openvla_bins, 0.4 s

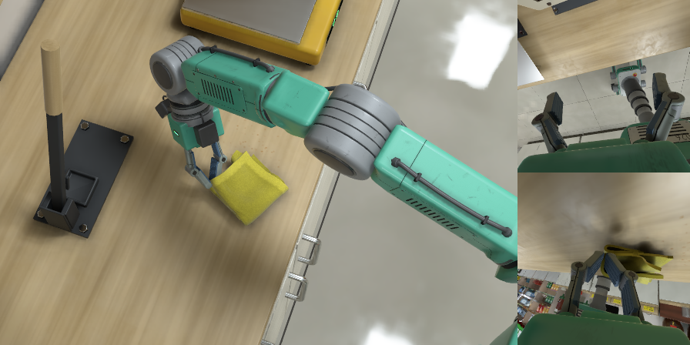R -82 11 1458, 18 82 55, 85 -41 34, 3. L -182 352 965, -2 40 91, 37 -85 38, 116. Base. Camera 1377, 2 -40 -92

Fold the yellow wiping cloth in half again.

127 129 128 129 126 127 1 128 128 128 128 128 128 255 128 128 128
